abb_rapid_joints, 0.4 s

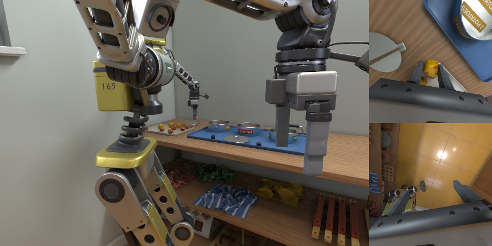R joints -16 117 8 107 112 -74 19, 376 -413 212, 0 0 -100, 0 -100 0, 110. L joints 34 115 -82 86 -59 51 -35, 158 656 74, 0 0 -100, 6 -100 0, 35. Torso joints 414. Base. Camera 239 -756 332, -10 97 -20, 99 10 -4
T_ROB_R: MoveAbsJ [-16.1,116.6,7.8,106.8,112.3,-74.0,19.2], vmax, fine, tool0;
T_ROB_R: g_MoveTo 110.0;
T_ROB_L: MoveAbsJ [34.4,115.0,-82.2,85.9,-59.1,50.6,-35.4], vmax, fine, tool0;
T_ROB_L: g_MoveTo 34.9;
Set_torso [414.4];
Set_base [0.0,0.0,0.0];

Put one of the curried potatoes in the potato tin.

T_ROB_R: MoveAbsJ [-16.0,116.5,7.8,106.8,112.3,-74.1,19.2], vmax, fine, tool0;
T_ROB_L: MoveAbsJ [27.2,110.4,-64.4,92.5,-69.3,55.4,-3.3], vmax, fine, tool0;
T_ROB_L: g_MoveTo 33.5;
Set_base [-0.4,-0.1,0.0];
